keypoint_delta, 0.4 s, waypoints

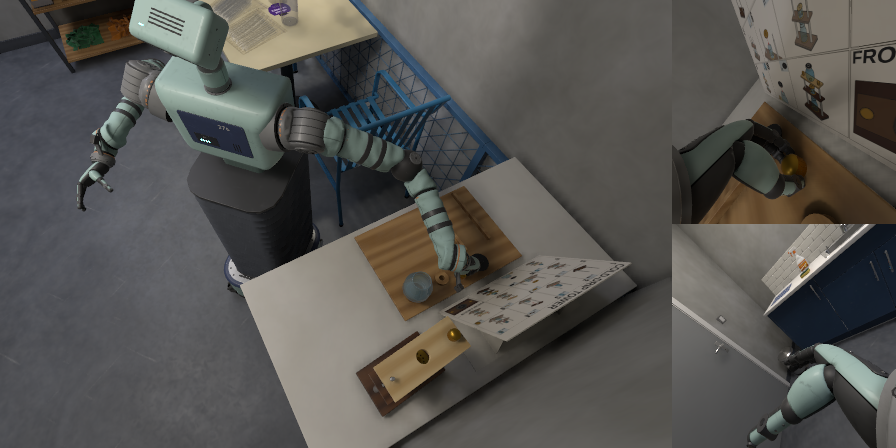R -680 917 574, 48 10 -87, -85 27 -44, 81, tips 13 -10 103, 18 89 104, 3 90 105. L 438 1089 417, 0 100 0, -94 0 -34, 22, tips 13 -18 104, 21 -54 105, 6 -53 105. Base. Camera 1115, 2 88 48, 100 -3 0

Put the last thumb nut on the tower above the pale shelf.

R500500500500500499500500499 L500500500516500506483500494t501486496i499505498m500507497 B500500500
